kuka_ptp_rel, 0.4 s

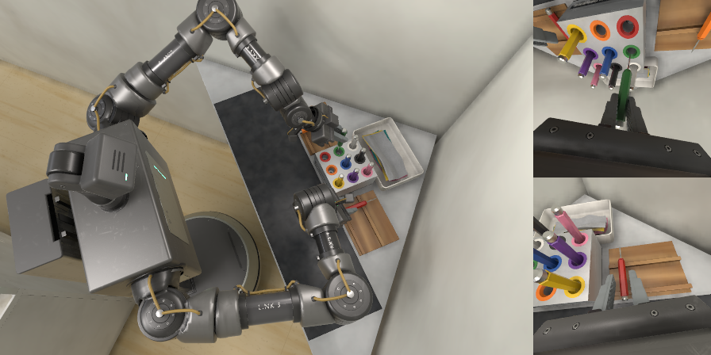R joints 86 22 -96 110 -83 -51 172, 606 -141 898, 71 0 -71, 7 -100 7, 25. L joints 113 15 -117 102 -45 -23 -28, 654 42 1006, 65 -28 -71, 38 93 -1, 16. Torso joints 690. Base. Camera 308 -351 1969, 8 35 -93, 93 -37 -6

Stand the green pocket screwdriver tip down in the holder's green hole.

R: PTP_REL {A1 -2.37, A2 0.53, A3 -2.00, A4 -3.65, A5 7.26, A6 -1.95, A7 -2.87}
L: PTP_REL {A1 -0.57, A2 -0.54, A3 -0.35, A4 -1.36, A5 0.84, A6 0.27, A7 -2.02}
L: GRIP(10.2)
SET_torso({t1 1.3})
